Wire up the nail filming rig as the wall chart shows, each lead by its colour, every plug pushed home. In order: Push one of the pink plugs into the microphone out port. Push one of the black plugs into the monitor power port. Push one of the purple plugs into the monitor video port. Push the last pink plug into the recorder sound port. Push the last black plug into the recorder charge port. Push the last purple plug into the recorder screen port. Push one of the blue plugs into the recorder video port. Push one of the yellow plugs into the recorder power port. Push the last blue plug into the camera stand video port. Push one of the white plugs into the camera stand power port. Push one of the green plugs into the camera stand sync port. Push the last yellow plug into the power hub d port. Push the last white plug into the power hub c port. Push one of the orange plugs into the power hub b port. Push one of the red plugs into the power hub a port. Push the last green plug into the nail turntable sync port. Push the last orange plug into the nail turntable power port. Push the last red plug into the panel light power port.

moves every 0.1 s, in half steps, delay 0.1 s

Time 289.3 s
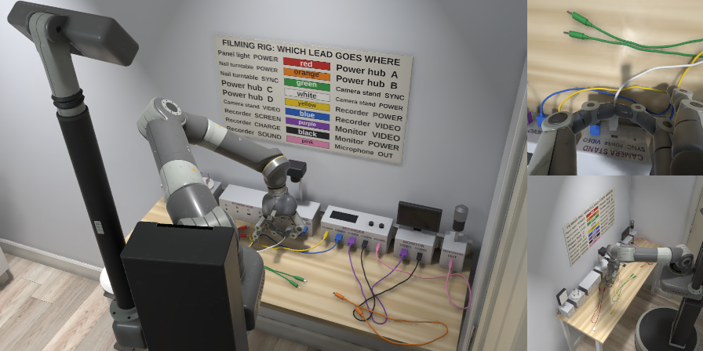C536 R500810596510599493406511533000t500488659i530595676m500508661r470593677e423679567

R507516521502498500500
R504508513
hold
R500500502
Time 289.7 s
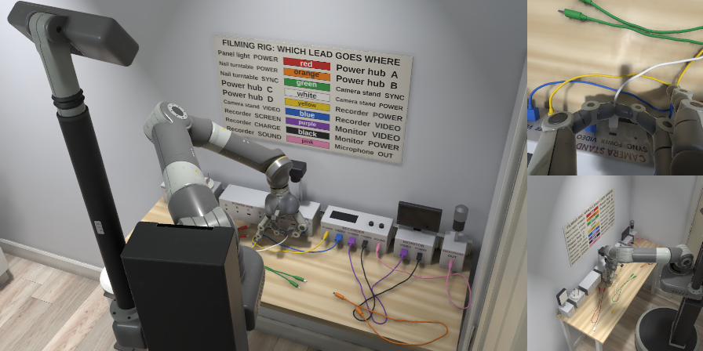C536 R502813601510599494406511532000t500488659i530595676m500508661r470593677e426684569

hold
hold
hold
R500498498502500502500
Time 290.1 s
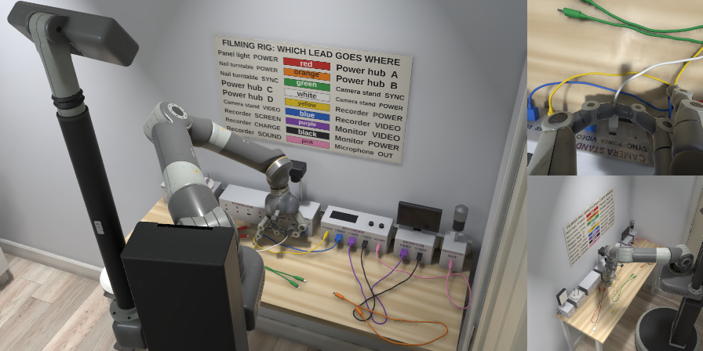C536 R502814601510599494406511532000t500488659i530595676m500508661r470593677e426684569

R499496496501500504500
R500496498502500510500
R500500500504500513500
R502504502502500510500
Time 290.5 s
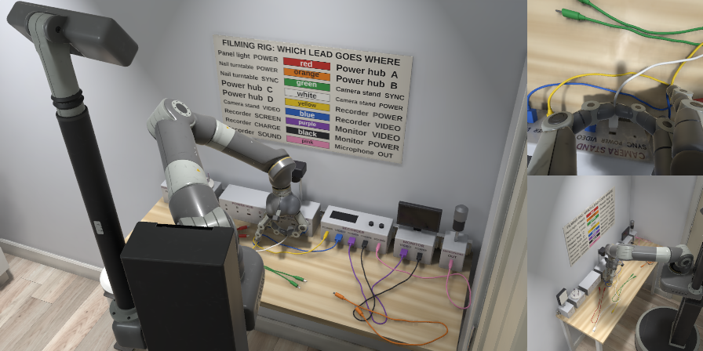C536 R502813600504600496405505532000t500488659i530595676m500508661r470593677e429682570

R501504504503500509500
hold
hold
hold
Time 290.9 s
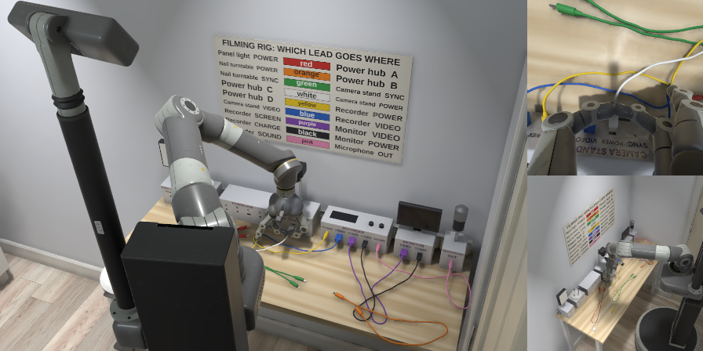C536 R502814601500600498405500532000t500488659i530595676m500508661r470592677e434680571

hold
hold
hold
R498500500
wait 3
R500500498
R501496492
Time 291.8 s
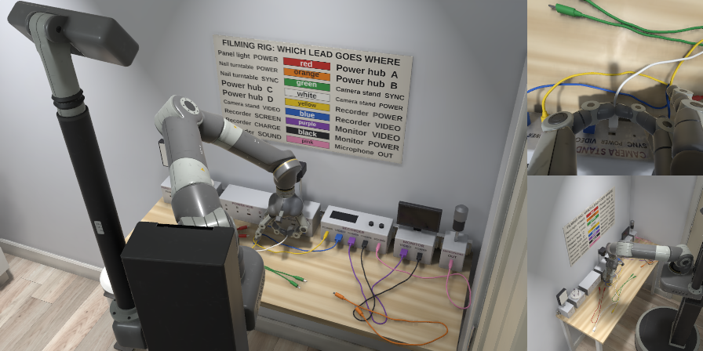C536 R502814601500600498405500532000t500488659i530595676m500508661r470592677e434680571

R502492486
R501488482
R501484478
R503480480
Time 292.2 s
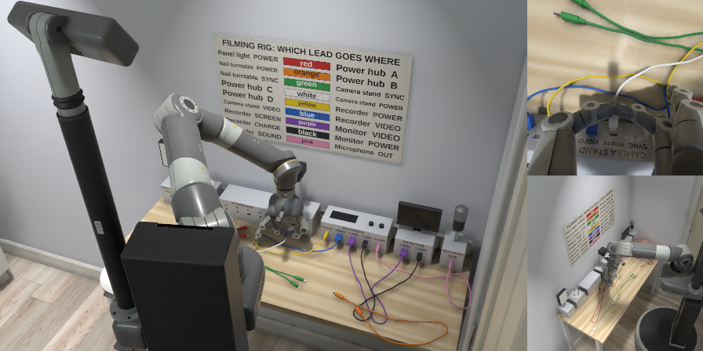C536 R502812598500600498405500532000t500488659i530595676m500508661r470593677e433678570

R502472486
R499466492
R498464498
R496466499
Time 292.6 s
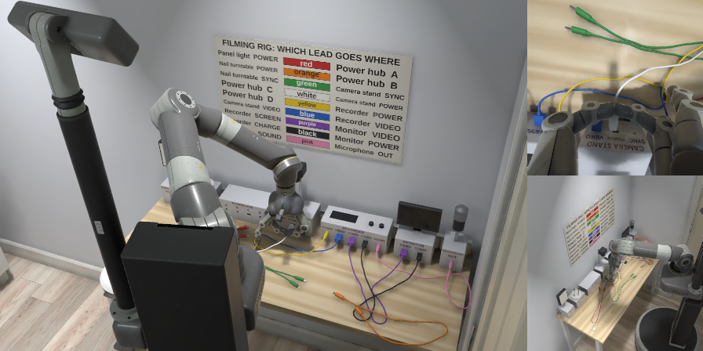C536 R502806595500600498405500532000t500488659i530595676m500508661r470594676e432673568

R498474500
R500484500
hold
R500498502
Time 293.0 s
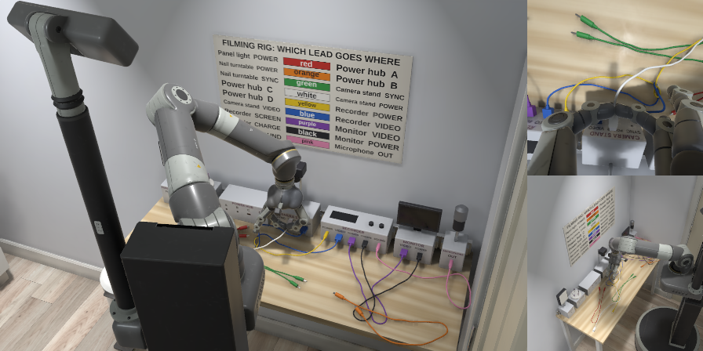C536 R501800595500600498405500532000t500488659i530595676m500508661r470594676e431669566

hold
R500498500
hold
hold
R499502504
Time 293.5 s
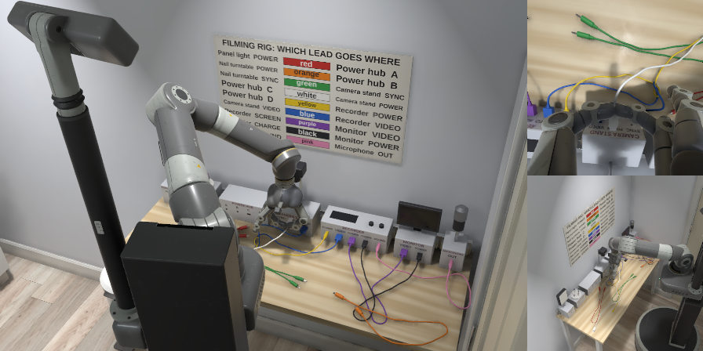C536 R501800595500600498405500532000t500488659i530595676m500508661r470594676e431669566

R500504510
R501508518
R503512523
R501520522e500526510
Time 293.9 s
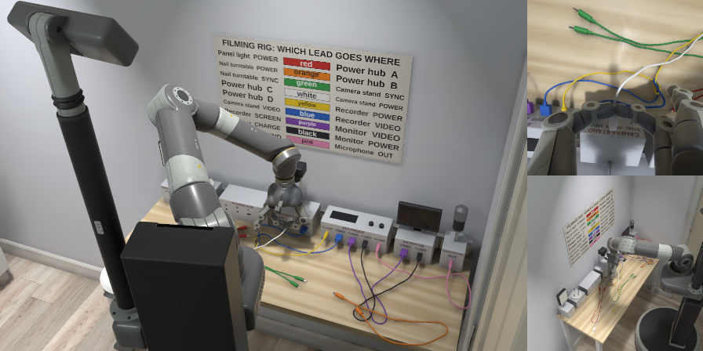C536 R502801598500600498405500532000t500488659i530595676m500508661r470594676e432670567

R500526516
R500530510
R502532502
R500534498
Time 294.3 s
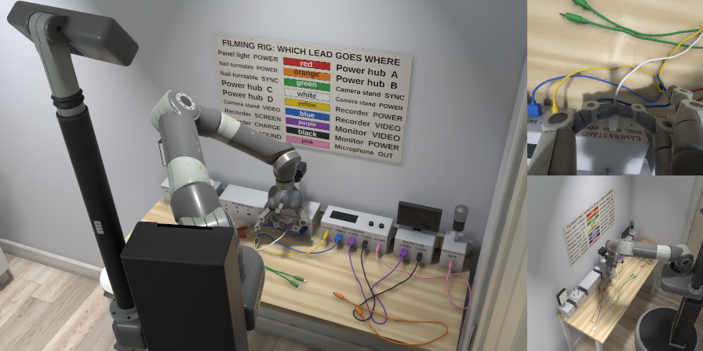C536 R502807601500600497405500532000t500488659i530595676m500508661r470594676e432676569

R498532498
R500522500
R500512500
hold
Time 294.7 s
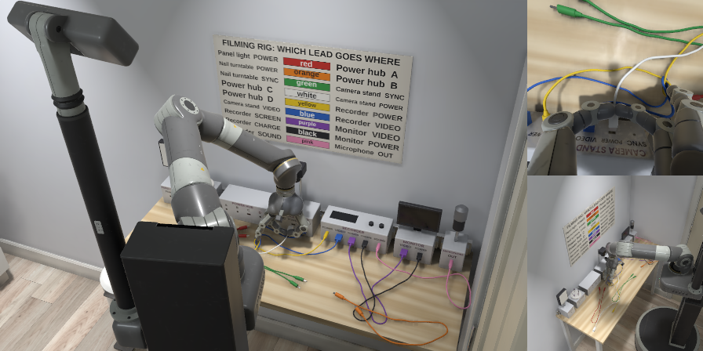C536 R502813601500600497405500532000t500488659i530595676m500508661r470594676e434680571

R500502500
hold
hold
hold
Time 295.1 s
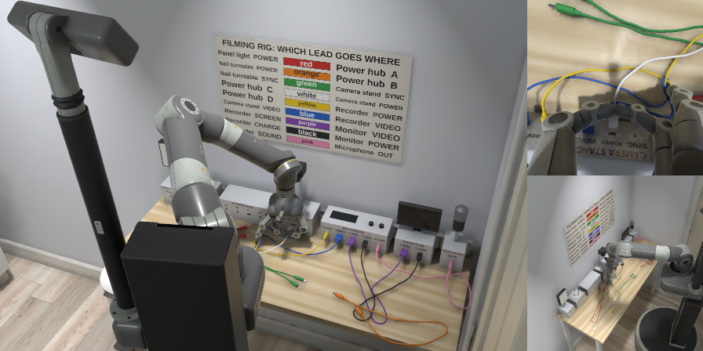C536 R502814601500600498405500532000t500488659i530595676m500508661r470594676e434681571

hold
R501500504
R505502509
R504504511
R505504509
R505504507
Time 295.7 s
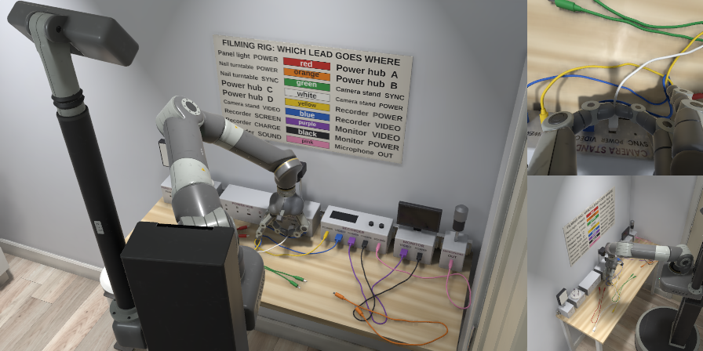C536 R502814603499600498405500532000t500488659i530595676m500508661r470594676e435681571

R503504507
R503506507
R501504506
R501500506
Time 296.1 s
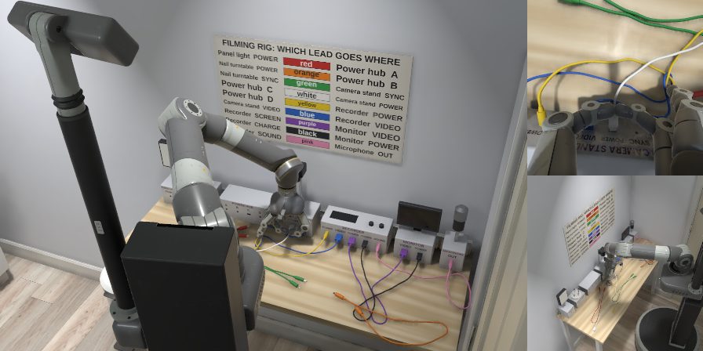C536 R503815604499600497405500532000t500488659i530595676m500508661r470594676e436683572

R499496508
R500494512
R500492516
R503494517
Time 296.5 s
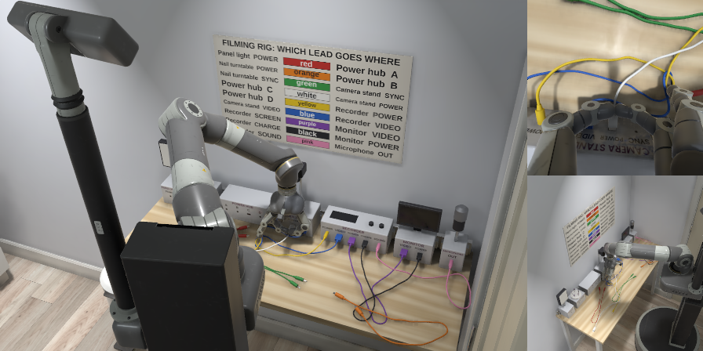C536 R503815605499600497405500532000t500488659i530595676m500508661r470594676e436683572

R505496519
R507496521
R505496523
R503496517
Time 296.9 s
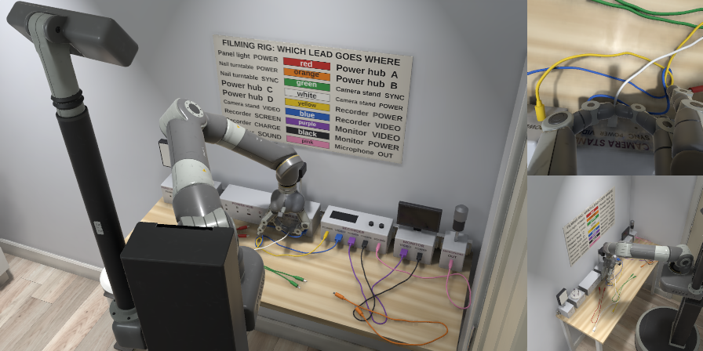C536 R503815607499600497405500532000t500488659i530595676m500508661r470594676e437683572

hold
hold
R501496508t500508494i500503499m500487491r500503499
R498496502t500502496i500514492m500496495r500514493
